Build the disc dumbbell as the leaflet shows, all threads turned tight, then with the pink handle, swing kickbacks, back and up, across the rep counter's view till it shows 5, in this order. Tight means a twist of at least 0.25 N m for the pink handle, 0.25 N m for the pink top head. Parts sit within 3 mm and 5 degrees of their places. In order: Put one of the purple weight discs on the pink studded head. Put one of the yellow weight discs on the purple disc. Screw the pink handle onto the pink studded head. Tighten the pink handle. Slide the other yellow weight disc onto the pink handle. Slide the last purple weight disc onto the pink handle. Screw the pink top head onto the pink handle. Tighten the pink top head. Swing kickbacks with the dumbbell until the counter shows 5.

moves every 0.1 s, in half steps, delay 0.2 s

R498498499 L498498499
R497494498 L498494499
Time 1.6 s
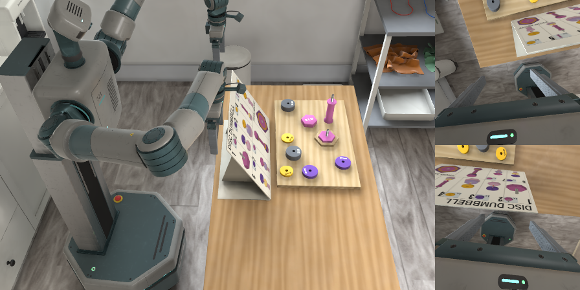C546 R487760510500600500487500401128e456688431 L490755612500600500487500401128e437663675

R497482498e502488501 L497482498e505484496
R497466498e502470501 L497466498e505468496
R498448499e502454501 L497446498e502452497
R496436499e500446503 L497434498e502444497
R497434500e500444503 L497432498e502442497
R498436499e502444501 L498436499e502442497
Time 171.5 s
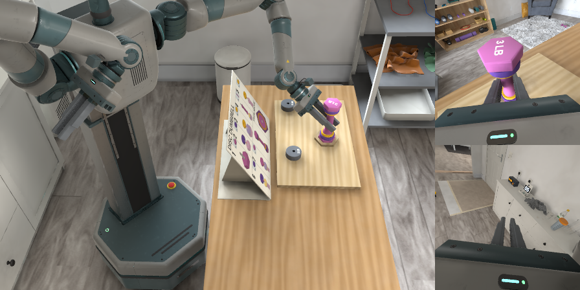C546 R390688446434552445430484569014e367608457 L599797555570556456447500415027e540706650

hold
hold
hold
L497496500500500500539
hold
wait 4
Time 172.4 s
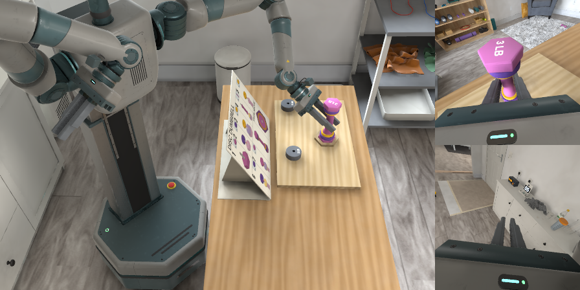C546 R390688446434552445430484569014e367608457 L599796555570556456447500415063e540706651

L492496504
L482490511
L465474519
L449458531
L435438539500500500508
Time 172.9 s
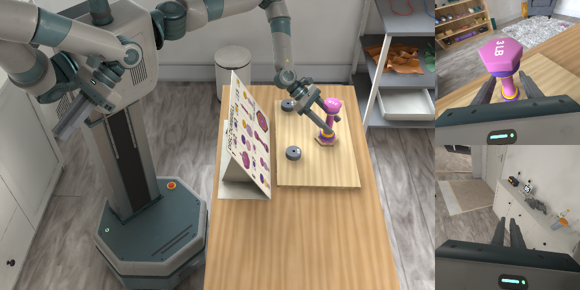C546 R390688446434552445430484569014e367608457 L597796556570556456447500415066e539705653

L429422544
L433412539500500500511
L441412535
L455424526501500498508
L465440519
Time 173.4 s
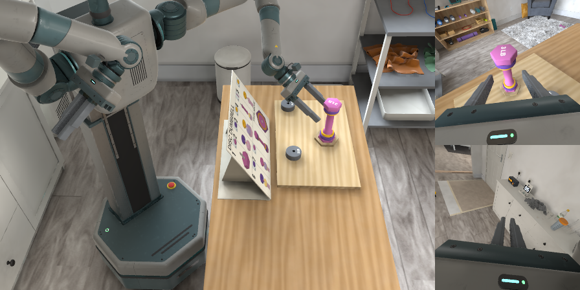C546 R390688446434552445430484569014e367608457 L585782564570557456447500415082e529701667

L478460513
L485476506
hold
hold
hold
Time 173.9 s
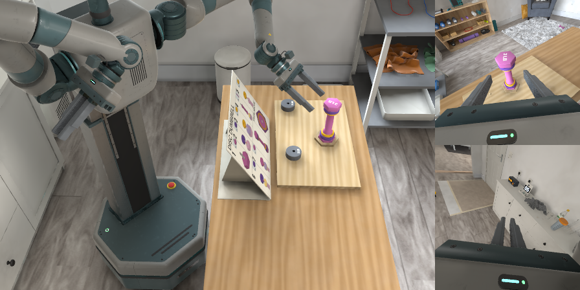C546 R390688446434552445430484569014e367608457 L581774567570556457447501415090e524700672

hold
hold
L497498500
L499500502
hold
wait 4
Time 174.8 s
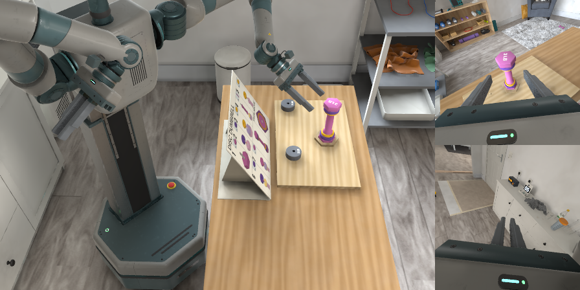C546 R390688446434552445430484569014e367608457 L581774567570556457447501415090e524700672

hold
hold
hold
hold
hold
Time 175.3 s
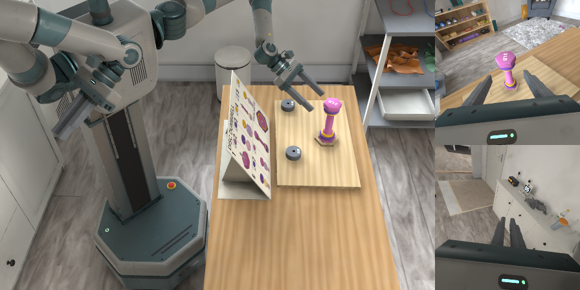C546 R390688446434552445430484569014e367608457 L581774567570556457447501415090e524700672

hold
hold
hold
hold
hold
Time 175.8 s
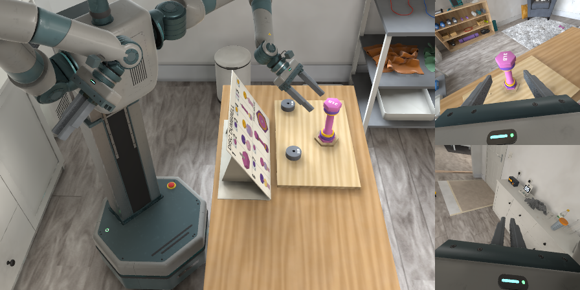C546 R390688446434552445430484569014e367608457 L581774567570556457447501415090e524700672

done
